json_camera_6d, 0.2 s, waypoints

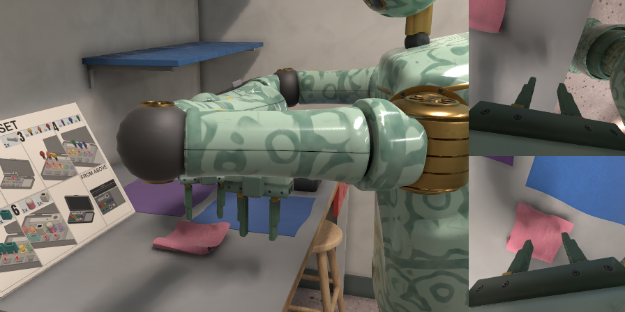R -63 120 1076, -3 96 27, 98 -3 22, 55. L 42 130 889, 0 96 27, 95 8 -31, 42. Base. Camera 469, -1 -96 -27
{"right": {"position": [-0.063, 0.120, 1.076], "rotation": [-0.219, -0.273, 0.937, 0.975, -0.029, 0.219], "gripper": 0.055}, "left": {"position": [0.042, 0.130, 0.889], "rotation": [0.317, -0.256, 0.913, 0.949, 0.082, -0.306], "gripper": 0.042}, "base": [0.000, 0.000, 0.000]}

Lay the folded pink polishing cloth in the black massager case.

{"right": {"position": [-0.063, 0.124, 1.068], "rotation": [-0.072, -0.275, 0.959, 0.997, 0.021, 0.081], "gripper": 0.055}, "left": {"position": [0.042, 0.130, 0.888], "rotation": [0.314, -0.257, 0.914, 0.949, 0.080, -0.304], "gripper": 0.042}, "base": [0.000, 0.000, 0.000]}
